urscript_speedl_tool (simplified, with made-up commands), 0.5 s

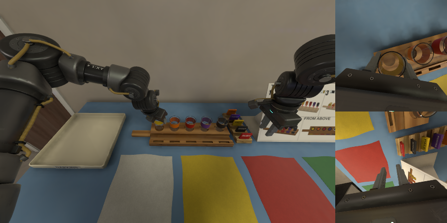R 402 364 282, 18 98 0, 1 0 100, 28. L -43 440 408, 20 91 37, 88 0 -48, 55. Base. Head 0 43. Camera 1346, 0 68 73, 100 0 0

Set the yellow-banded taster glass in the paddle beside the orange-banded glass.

right: speedl(in_tool([0.000, 0.000, 0.000, 0.00, 0.00, 0.00]), a=5)
right: rq_move(190)
left: speedl(in_tool([-0.010, 0.001, 0.019, 0.00, 0.00, 0.00]), a=5)
left: rq_move(143)
set_base([0.000, 0.000, 0.000])
set_head([0.00, 0.00])
